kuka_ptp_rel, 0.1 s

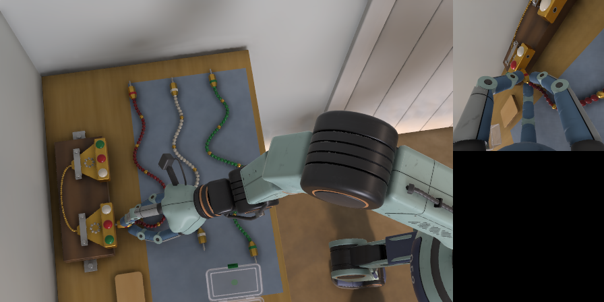R joints 22 39 120 150 50 11, 564 -147 34, 86 4 -50, -50 -2 -86, 10, tips 0 -17 147, 9 5 149, -10 5 148. Torso joints 227. Base. Camera 430 124 1299, -4 -29 -96, -99 10 1

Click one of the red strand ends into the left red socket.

PTP_REL {A1 -0.17, A2 0.15, A3 -0.61, A4 0.01, A5 -0.44, A6 0.23}
GRIP(0.0)
SET_thumb({thumb_x 0.0, thumb_y 11.5, thumb_z -6.5})
SET_index({index_x -11.6, index_y -6.7, index_z -11.4})
SET_middle({middle_x 14.7, middle_y -8.1, middle_z -11.6})
